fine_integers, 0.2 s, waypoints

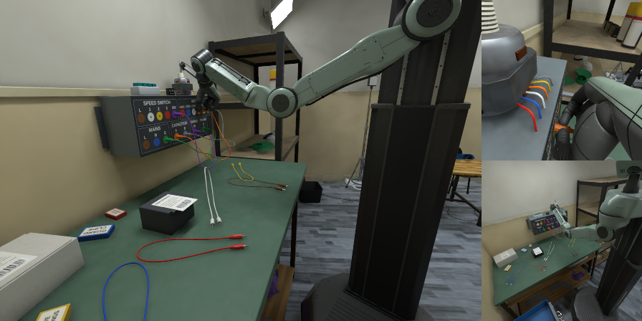R 240 -765 1111, 13 -46 -88, -97 -24 -2, 0, tips 20 44 128, 25 67 132, 8 54 76, -14 52 67. Base. Camera 868 90 1173, -69 -67 -28, -69 73 -3
23951,-76464,111127,21922,-17300,5712,0,1984,4352,12835,2462,6701,13161,844,5444,7563,-1351,5214,6715,0,0,0

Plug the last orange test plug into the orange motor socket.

23841,-76210,111141,21911,-17349,5681,49,2676,6731,11372,3003,4293,11349,846,5447,7553,-1349,5217,6707,3,-1,-1
